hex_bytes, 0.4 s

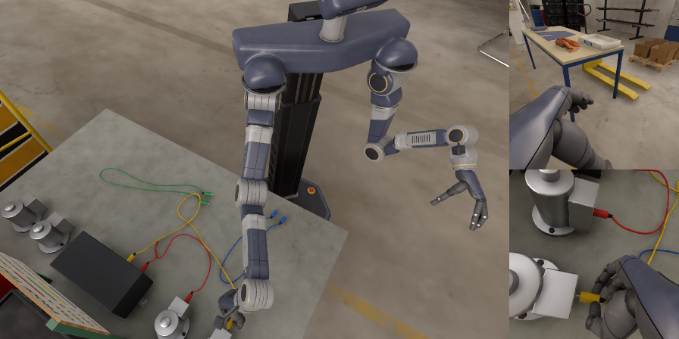R -56 983 122, 8 88 -48, -66 40 63, 2, tips 14 34 106, 19 57 108, 6 45 63, -10 44 56, -22 42 51. L 610 801 395, -41 77 -49, -63 14 76, 96, tips 15 12 123, 21 -106 124, 4 -106 125, -13 -107 122, -28 -104 102. Base. Camera 1838, 1 82 57, 100 -1 0

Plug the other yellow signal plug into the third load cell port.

80D7F4803800800800FF08088537D18177BF7C5800800800800800800800800800800800800800800800000800800800800800800800800800800800800800800800800800800
